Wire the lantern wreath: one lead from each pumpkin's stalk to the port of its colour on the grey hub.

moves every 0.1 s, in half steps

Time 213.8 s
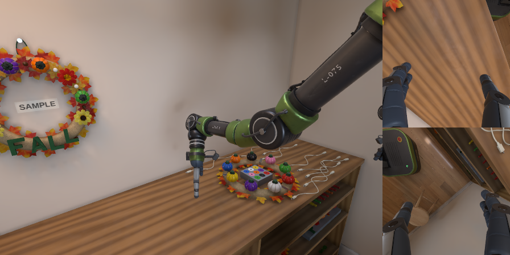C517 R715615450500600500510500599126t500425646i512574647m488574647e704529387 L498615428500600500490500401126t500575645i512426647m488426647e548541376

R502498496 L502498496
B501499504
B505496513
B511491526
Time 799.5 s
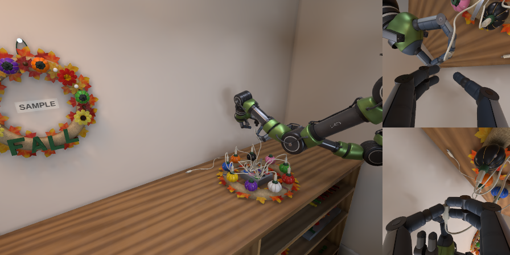C517 R595610545418540540483551415004t500488628i512509630m488510630e716611473 L589596547566564539425561526024t500521645i512480646m488480646e611586458

L523538466496504516500t500497499i500502499m500503499
L519530475t500489497i500508498m500509498
L512516488497502507500t500501501i500500501m500500501
Lt500492498i500506499m500507499
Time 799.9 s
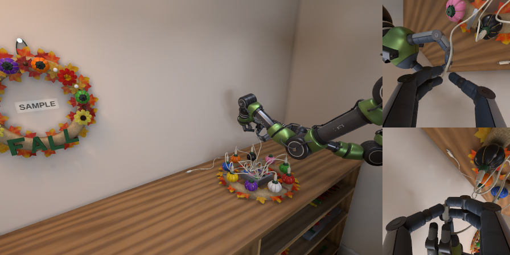C517 R595610545418540540483551415004t500488628i512509630m488510630e716611473 L591601544562569537422557526010t500513643i512485644m488487645e615591455

Lt500507503i500496502m500494502
hold
Li500495502
hold
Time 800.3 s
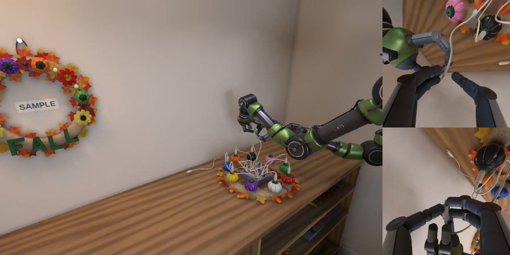C517 R595610545418540540483551415004t500488628i512509630m488510630e716611473 L591601544562569537422556526021t500519645i512482647m488481647e615591455

Lt500496500i500503500m500504500
Li500505500
L503498497499502497500t500495500i500505500m500505500
Lt500495500i500505500m500505500
Lt500495500i500505500m500505500
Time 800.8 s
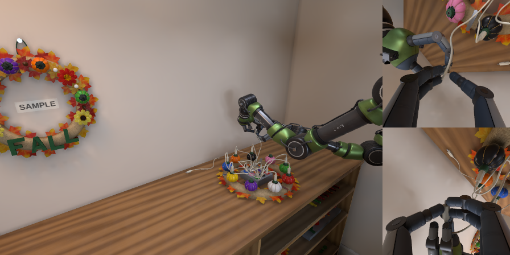C517 R595610545418540540483551415004t500488628i512509630m488510630e716611473 L591601543563569536422557526012t500515645i512486647m488486647e615591455

L503496499500500500500t500495500i500505500m500505500
Lt500495500i500505500m500505500
Lt500495500i500505500m500505500
L503498499t500496500i500500499m500505500
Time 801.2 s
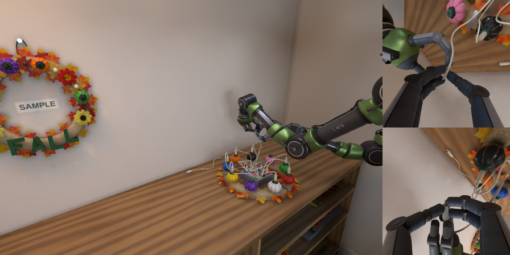C517 R595610545418540540483551415004t500488628i512509630m488510630e716611473 L591601543563569536422557526000t500509646i512491647m488492647e615591455

Lt500491496i500508496m500506497
Lt500483490i500516492m500512493
Lt500480488i500519491m500514492
Lt500486493i500515494m500508497
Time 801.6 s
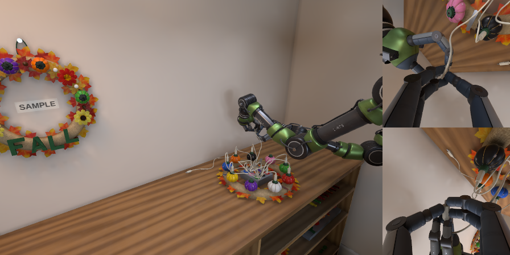C517 R595610545418540540483551415004t500488628i512509630m488510630e716611473 L591601543563569536422557526000t500505644i512490647m488499644e615591455

Lt500485492i500517493m500508497
Lt500482490i500519492m500510495
Lt500480488i500521490m500512493
Lt500477486i500523489m500513493
